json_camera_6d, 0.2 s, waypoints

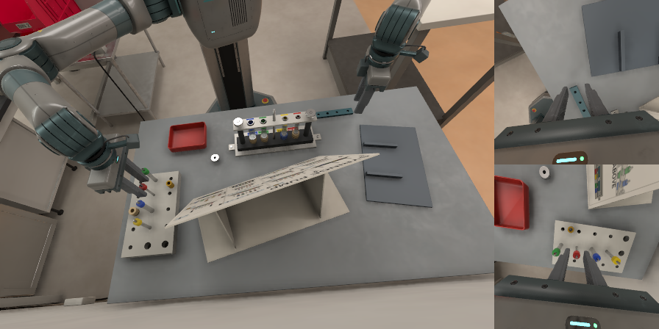R -296 61 638, 11 46 88, 7 88 -47, 34. L 368 -200 746, 10 46 88, -19 88 -43, 42. Camera 659, -10 -46 -88
{"right": {"position": [-0.296, 0.061, 0.638], "rotation": [0.992, -0.114, -0.060, 0.073, 0.882, -0.466], "gripper": 0.034}, "left": {"position": [0.368, -0.200, 0.746], "rotation": [0.977, 0.121, -0.176, -0.187, 0.882, -0.433], "gripper": 0.042}}

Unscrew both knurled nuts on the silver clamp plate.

{"right": {"position": [-0.297, 0.048, 0.616], "rotation": [0.991, -0.115, -0.062, 0.074, 0.885, -0.460], "gripper": 0.033}, "left": {"position": [0.320, -0.197, 0.703], "rotation": [0.834, 0.443, -0.327, -0.541, 0.772, -0.333], "gripper": 0.042}}
